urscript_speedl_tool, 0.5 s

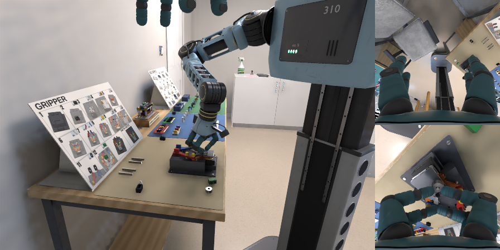R 46 342 694, -15 98 14, -71 0 -71, 9, tips 19 -12 109, 19 13 109, -19 4 107, -19 -6 107. L -17 -46 294, 0 100 0, -50 0 87, 112, tips 19 66 131, 19 -66 131, -19 -66 131, -19 66 131. Base. Camera 401, 0 33 94, 100 0 0

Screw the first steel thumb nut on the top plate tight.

speedl(in_tool([0.020, -0.039, -0.004, 0.41, 0.00, 1.96]), a=5) # right
rq_move(255) # right
set_thumb([0.000, 0.000, 0.000]) # right
set_index([0.000, 0.000, 0.000]) # right
set_middle([0.000, 0.000, 0.002]) # right
set_ring([0.000, 0.000, 0.003]) # right
speedl(in_tool([0.000, 0.000, 0.000, 0.00, 0.00, 0.00]), a=5) # left
rq_move(0) # left
set_thumb([0.000, 0.000, 0.000]) # left
set_index([0.000, 0.000, 0.000]) # left
set_middle([0.000, 0.000, 0.000]) # left
set_ring([0.000, 0.000, 0.000]) # left
set_base([0.000, 0.000, 0.000])
